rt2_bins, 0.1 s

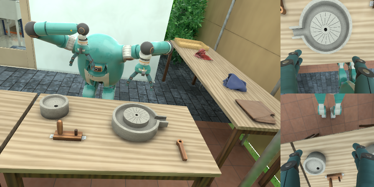R 369 -46 242, 0 0 -100, 0 100 0, 126, tips 0 -75 146, 12 74 147, -12 74 147. L 505 339 242, 0 0 -100, 0 -100 0, 126, tips 0 75 145, 12 -74 147, -12 -74 147. Base. Camera 1495 288 778, -86 6 -51, -4 98 17

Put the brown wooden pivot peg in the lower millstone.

0 128 128 128 128 128 128 0 128 128 128 128 128 128 128 128 128 128 128 128 128 128 128 0 128 128 128 128 128 128 128 128 128 128 128 128
